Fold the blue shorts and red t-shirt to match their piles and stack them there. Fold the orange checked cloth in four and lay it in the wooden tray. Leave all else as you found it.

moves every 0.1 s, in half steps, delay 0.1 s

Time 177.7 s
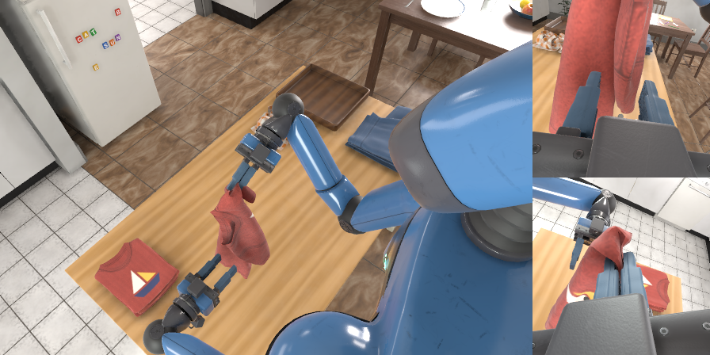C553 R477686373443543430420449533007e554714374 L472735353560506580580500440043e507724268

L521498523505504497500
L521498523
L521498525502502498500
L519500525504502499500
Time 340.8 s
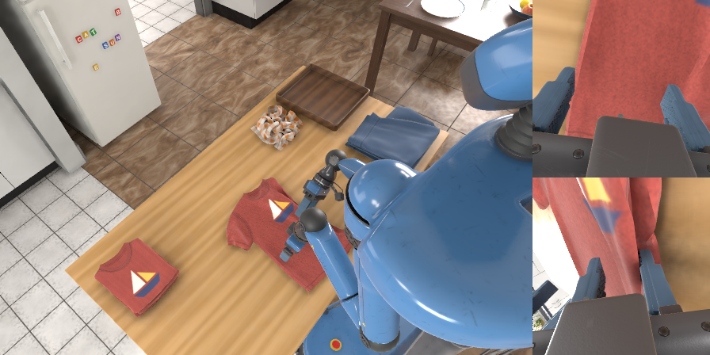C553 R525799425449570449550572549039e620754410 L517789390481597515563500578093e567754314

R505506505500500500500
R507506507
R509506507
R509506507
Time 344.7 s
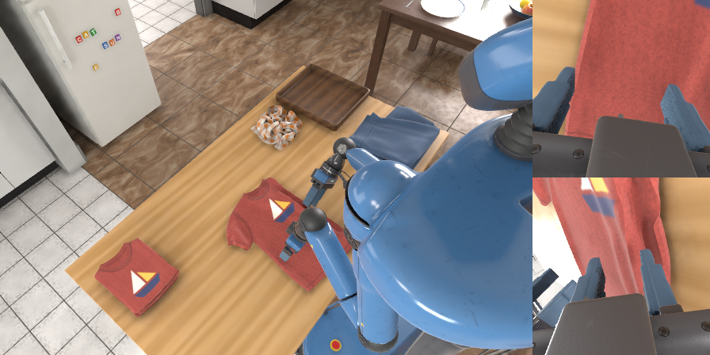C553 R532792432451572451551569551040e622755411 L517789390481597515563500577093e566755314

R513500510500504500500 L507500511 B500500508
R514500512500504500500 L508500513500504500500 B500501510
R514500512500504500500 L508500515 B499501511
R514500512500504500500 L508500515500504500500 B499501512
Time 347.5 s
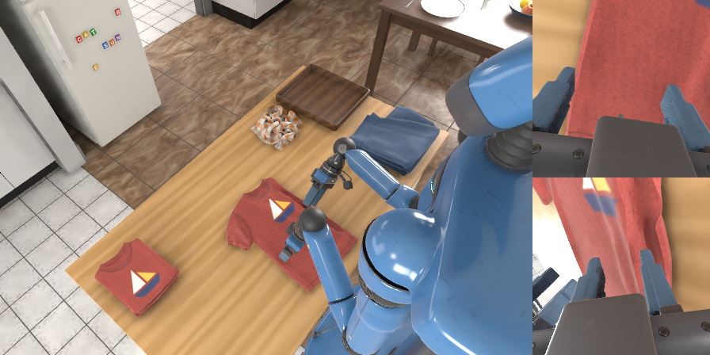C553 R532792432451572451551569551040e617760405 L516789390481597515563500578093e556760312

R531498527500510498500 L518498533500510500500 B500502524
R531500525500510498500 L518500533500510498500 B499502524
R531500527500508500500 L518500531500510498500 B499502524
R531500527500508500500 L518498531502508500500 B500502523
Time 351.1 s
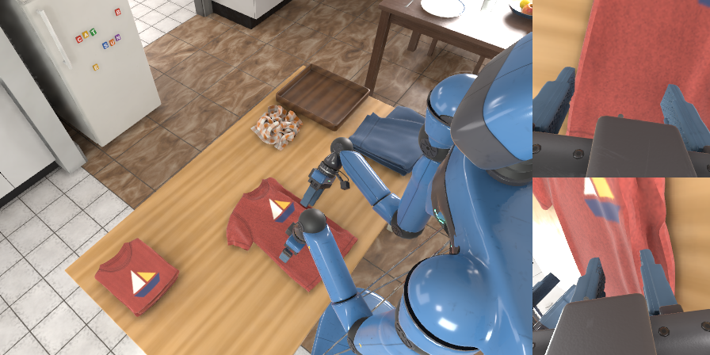C553 R529792433452575454553567553040e603760395 L517789389481597515563500578093e560758312

R442488524524506487522 L514504490498504498500
R436492521525504483500 L514506490499502496500
R435494519525504483508 L516508488497502495500
R435496515522504485500 L516508488495504495500
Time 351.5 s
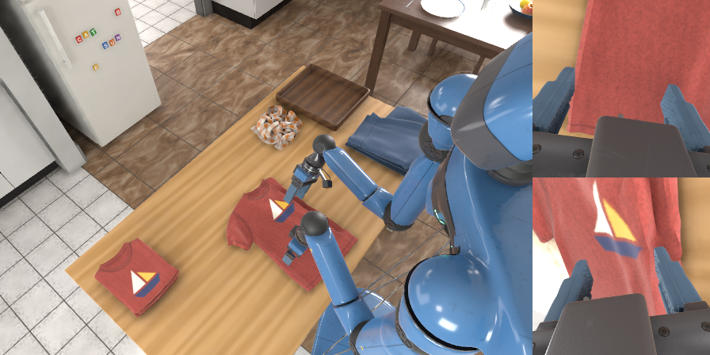C553 R516790437460586470561550561074e597760401 L520790387484598514565499576093e561759310

R436496513520502485507 L516508488495504493500
R434498511521500483500 L518510488495504493500
R430500506521500483506 L520512489495504495500
R425504501517500480500 L523510491495506493500
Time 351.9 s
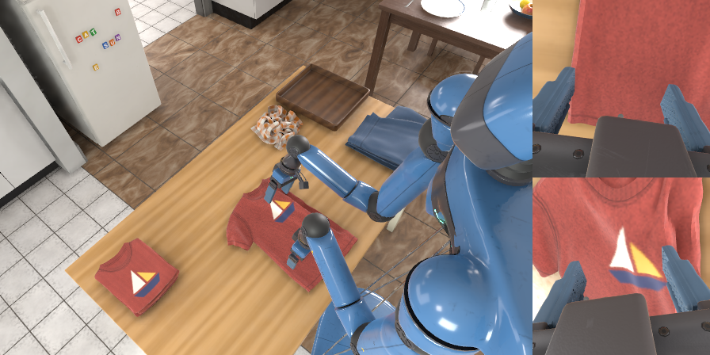C553 R501790440471595485567531567088e585758408 L523793384489599511567499574093e561759308

R420510497516498476505 L529512494493506491500
R421516491512498473500 L531514496491506493500
R423522487510498475500 L531516498489504492500
R437528489509500481500 L526522500491502491500
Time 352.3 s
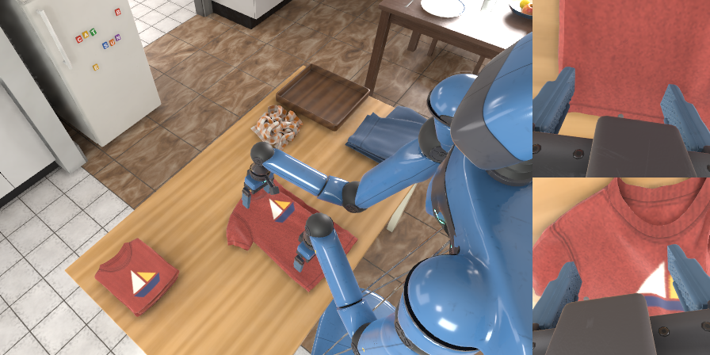C553 R483793439490599495571510570093e565752413 L530796383495600505570500571093e562759308

R453534491508500487500 L522528499493502493500
R473538494505500493500 L514530498495502495500
R486538496 L508528497
R496524499500500500500 L504516499
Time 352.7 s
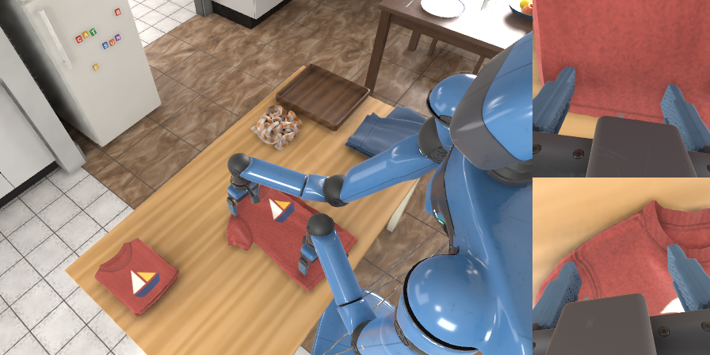C553 R474801437500600500571500570093e551744414 L534802382500600500571500570093e562759309

hold
L500500500
hold
R500500500
R500504500 L500502500
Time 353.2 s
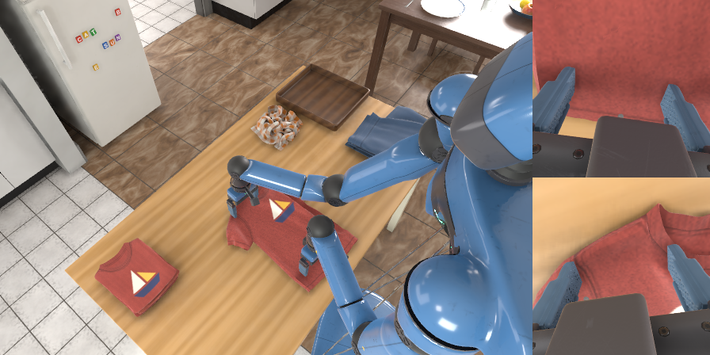C553 R474803437500600500571500570093e550743414 L534804382500600500571500570093e562759309

R500508500
R500508500 L500502500
R500508500 L500504500
R500508500
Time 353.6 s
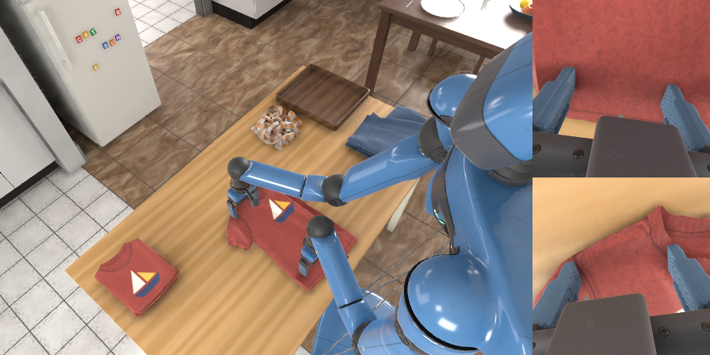C553 R474805437500600500571500570093e550743414 L534804382500600500571500570093e562759309

R500508500500500500494 L500502500500500500495
R504510503 L502502502
R505510505500500500490 L503504505500500500490
R505510505 L503504505
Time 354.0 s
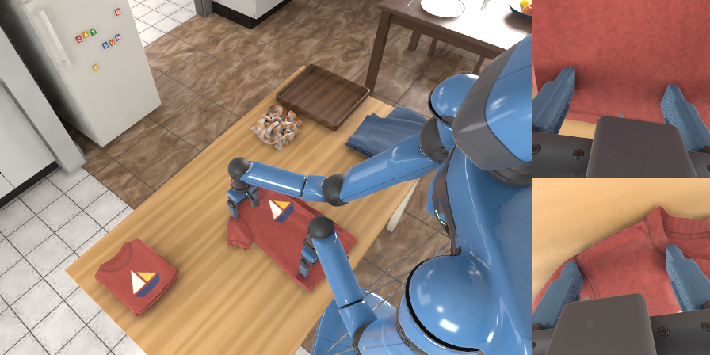C553 R474805438500600500571500570084e550743414 L535805382499600500571500570089e562759309

R505510505500500500492 L501504504500500498492
R507510507 L503504505
R507510505500500498494 L503504505500500500495
R509510505 L503506505
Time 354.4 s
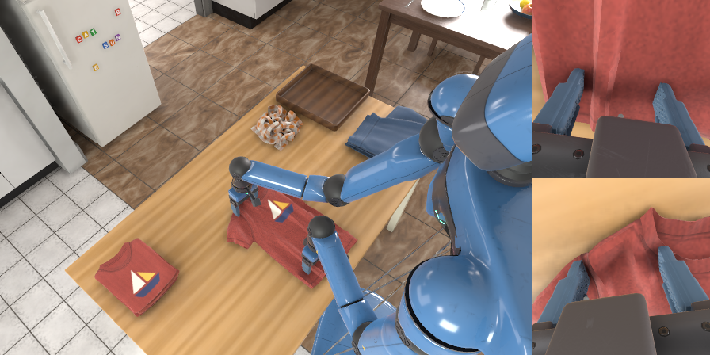C553 R475805439499600501571500570070e551744414 L535805383500600501571500570070e562759309

R509510505498500500494 L503506505498500500494
R509510507 L505506505
R509512507500500498495 L503506505500500500494
R509512505 L503506505
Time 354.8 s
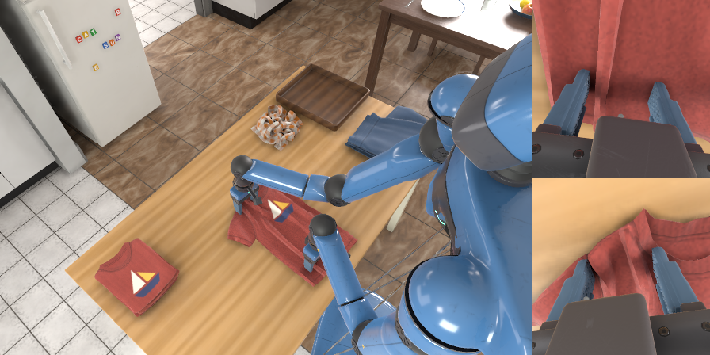C553 R476805440499600500571500570059e552744414 L536805384499600500571500570059e562759310

R507510505500500498494 L504506503500500498494
R509510507 L503506505
R509510507498500500494 L503508505498500500494
R509512507 L505506505
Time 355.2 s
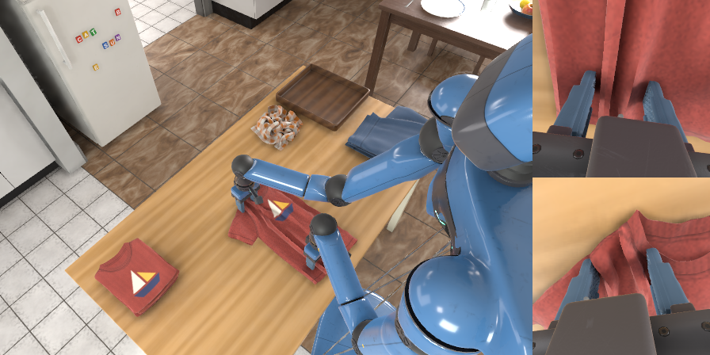C553 R477805441500600500571500570047e552745415 L537805385500600501571500570047e562759310

R507512505500500498494 L506506503500500500494
R509510505 L506506503
R507512505500500498494 L504506503500500498494
R507512507 L503506505
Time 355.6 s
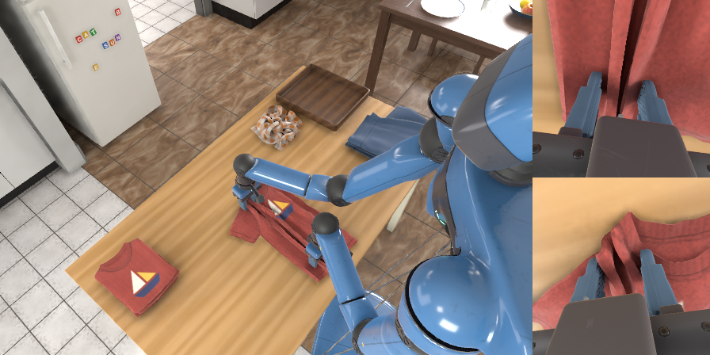C553 R478805442500600501571500570035e553745415 L538805386499600501571500570035e562759311

R507512507498500500494 L503508505498498500494
R509512507 L505506505
R509512507500498498494 L503506505500500500494
R509512507 L503506505
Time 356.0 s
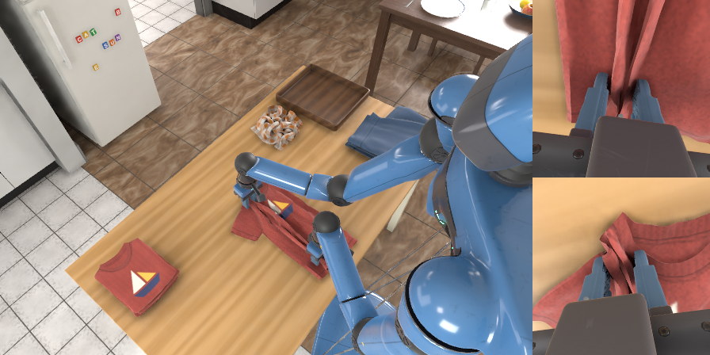C553 R479805443499600500571500570023e554745415 L539805387499600500571500571023e562759311

R507512505500500498494 L503506505500500498494
R509512505 L503506505
R509512505500500500494 L503508505498500500493
R509512507 L505506505
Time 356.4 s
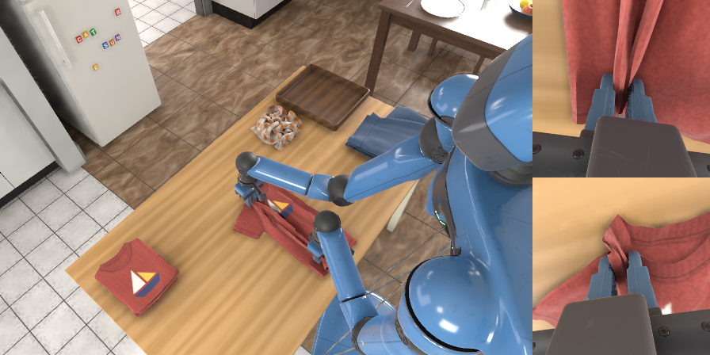C553 R480805444500600501571500571012e554746415 L539805387500600501571500570012e562759312

R509512507498500498496 L505506505500500500496
R509512507 L503506505
R507512505 L504506503
L504508503
